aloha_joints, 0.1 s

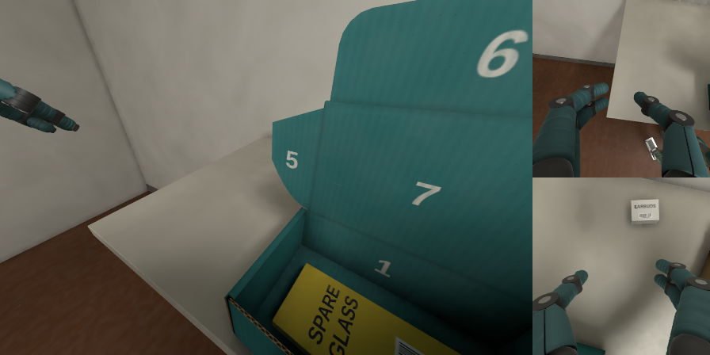R joints 55 81 -45 111 68 -79 150, 493 -385 949, 35 -13 -93, -28 -96 3, 95, tips 0 -57 145, 12 55 146, -12 56 147. L joints 20 71 1 127 69 -70 108, 460 305 1004, 61 -28 -74, -43 -90 -1, 35, tips 0 27 146, 12 -26 147, -12 -25 147. Torso joints 480. Base. Head 0 30. Camera 198 0 1060, 87 0 -50, 0 -100 0
[0.346, 1.241, 0.017, 2.221, 1.202, -1.224, 1.879, 0.28, 0.000, 0.027, 0.146, 0.012, -0.026, 0.147, -0.012, -0.025, 0.147, 0.960, 1.418, -0.782, 1.930, 1.191, -1.380, 2.613, 0.75, 0.000, -0.057, 0.145, 0.012, 0.055, 0.146, -0.012, 0.056, 0.147, 0.480, 0.000, 0.000, 0.000, -0.001, 0.525]

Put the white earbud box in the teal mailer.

[0.346, 1.242, 0.018, 2.220, 1.203, -1.223, 1.878, 0.28, 0.000, 0.026, 0.146, 0.012, -0.026, 0.147, -0.012, -0.026, 0.146, 0.986, 1.365, -0.788, 1.720, 1.199, -1.339, 2.448, 0.75, 0.000, -0.056, 0.145, 0.012, 0.056, 0.146, -0.012, 0.055, 0.146, 0.480, 0.000, 0.000, 0.000, -0.002, 0.525]
